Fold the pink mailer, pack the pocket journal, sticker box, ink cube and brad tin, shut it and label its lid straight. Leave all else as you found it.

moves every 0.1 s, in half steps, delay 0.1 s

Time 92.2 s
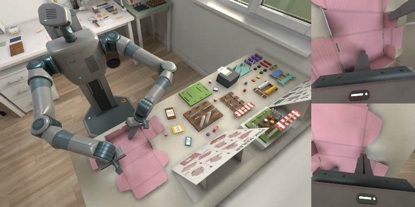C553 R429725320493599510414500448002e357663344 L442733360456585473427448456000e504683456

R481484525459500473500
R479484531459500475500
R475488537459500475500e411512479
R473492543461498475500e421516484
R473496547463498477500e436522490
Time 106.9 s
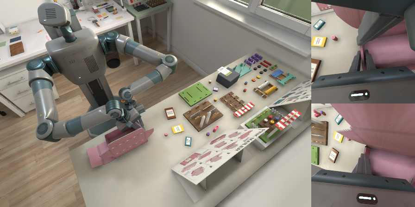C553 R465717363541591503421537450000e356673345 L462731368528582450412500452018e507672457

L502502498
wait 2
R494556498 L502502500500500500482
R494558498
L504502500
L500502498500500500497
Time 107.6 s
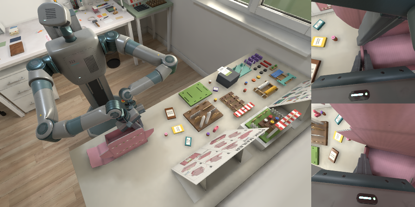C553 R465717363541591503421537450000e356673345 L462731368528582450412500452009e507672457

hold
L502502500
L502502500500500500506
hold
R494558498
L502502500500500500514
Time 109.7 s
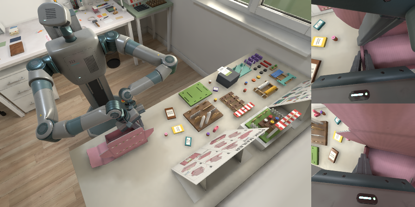C553 R465717363541591503421537450000e356673345 L462731368528582450412500452009e507672457

R447440480496500510500e480460485
R409438465494502512500e445460472
R376456454494502514500e425470466
R358480446495502518500e407484465
R352492441495502518500e395484465
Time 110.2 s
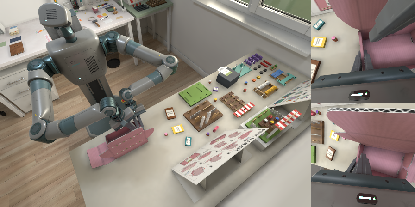C553 R454709359534594500419530450000e351667341 L462731367527582450412500452009e507672457

R348498439495504520500e393486469
R348502439495504520500e389490473
R350506437497502520500
R352510435497502518500
R352512433497502518500
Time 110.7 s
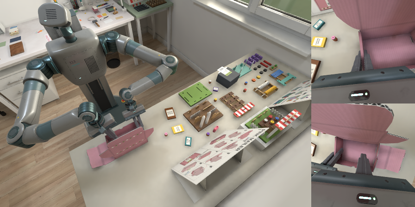C553 R426709347523597496415518451000e330664335 L462731367527582450412500452009e507672457

R354516431497502518500
R358526430497502518500
R364538430497502516500
R372556430494502514500
R384574436494502514500
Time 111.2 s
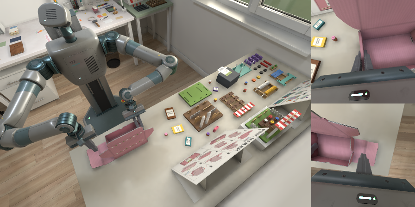C553 R399713333512599494413508452000e308664334 L462731367528582450413500452009e507672457

R414600453
R449616472496500508500
R476594487
R490558496
hold
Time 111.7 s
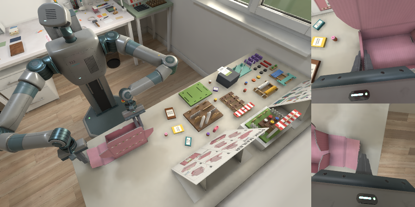C553 R383731324506599491412501452000e295671336 L462731367528582450413500452009e507672457

hold
R500500502
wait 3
R502496504
hold
hold
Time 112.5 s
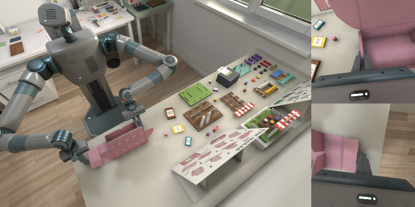C553 R383734324505599491412500452000e295673336 L462731367528582450412500452009e507672457

hold
hold
R512496508
R526490513
R547470525
R561446532
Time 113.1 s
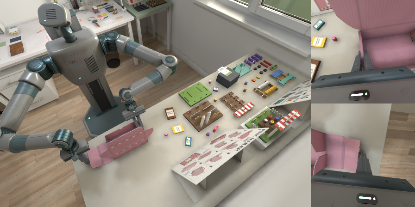C553 R384733325505599491412500452000e296673336 L462731367528582450412500452009e507672457

R571430540
R575426544500500500514
R571428542 L496500498500502502500
R561430536500500500530
R553436532 L496500500
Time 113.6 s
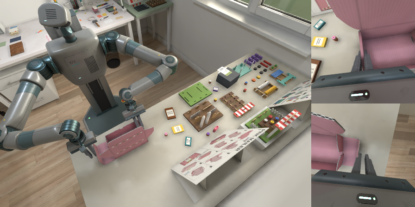C553 R396721331505599491412500452013e310668334 L462731367528582450413500451009e507672457

R549450530500500498513
R553468532
R559486534
R561504534
R559520534
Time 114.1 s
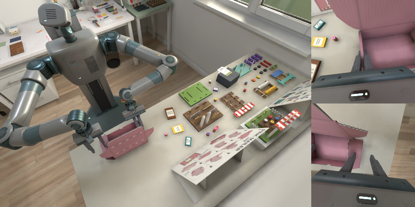C553 R407713337505599491412500452055e321663334 L462731367528582450413500452009e507672457

R551532530
R541542525498500498500
R529546519488500494500
R516550511476500487500
R508554508465500481500
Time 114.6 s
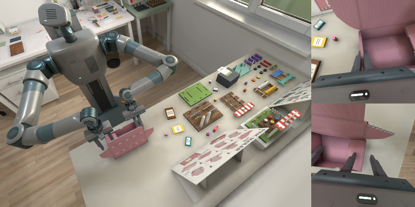C553 R417718342506599490412500452055e330666336 L462731367528582450413500452009e507672457

R500554504459500477492
R496548502457500477500
R494540500457498477469
R490526496459498477500
R488518496463498479490
